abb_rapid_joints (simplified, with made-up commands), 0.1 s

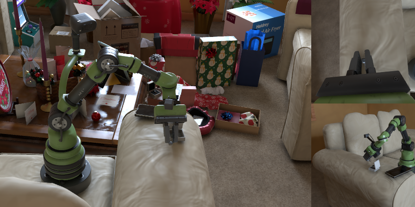R joints -3 32 88 -69 79 -94, 355 -98 54, 7 -66 -75, -99 -10 0, 13. Camera 251 -1113 840, 4 84 -54, 100 -2 5
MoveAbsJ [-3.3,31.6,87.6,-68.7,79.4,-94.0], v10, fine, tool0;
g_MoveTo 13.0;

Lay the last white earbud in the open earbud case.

MoveAbsJ [-4.2,38.7,66.8,-54.4,89.1,-111.9], v1000, fine, tool0;
g_MoveTo 9.1;
